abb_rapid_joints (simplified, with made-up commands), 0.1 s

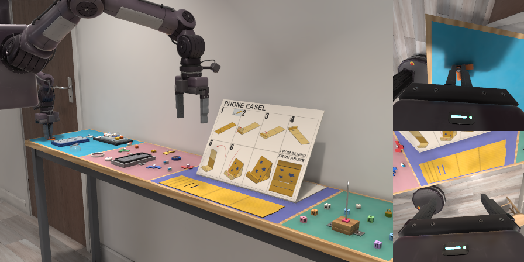R joints -25 126 4 82 -69 35 98, 446 -547 1059, 0 0 -100, 0 -100 0, 110. L joints 92 84 -122 80 -61 5 11, 366 572 820, -1 0 -100, 97 23 -1, 10. Torso joints 752. Base. Camera -321 -1596 1285, 59 78 -20, 80 -60 -1
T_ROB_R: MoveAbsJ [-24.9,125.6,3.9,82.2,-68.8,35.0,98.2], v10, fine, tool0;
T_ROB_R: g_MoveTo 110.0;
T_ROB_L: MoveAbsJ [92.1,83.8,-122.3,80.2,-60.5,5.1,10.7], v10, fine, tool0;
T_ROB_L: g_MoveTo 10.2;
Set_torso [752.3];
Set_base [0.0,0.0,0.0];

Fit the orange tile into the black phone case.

T_ROB_R: MoveAbsJ [-24.8,125.5,3.8,82.3,-68.8,35.0,98.2], v10, fine, tool0;
T_ROB_L: MoveAbsJ [94.7,86.1,-119.9,82.2,-65.2,3.6,9.9], v150, fine, tool0;
T_ROB_L: g_MoveTo 0.0;
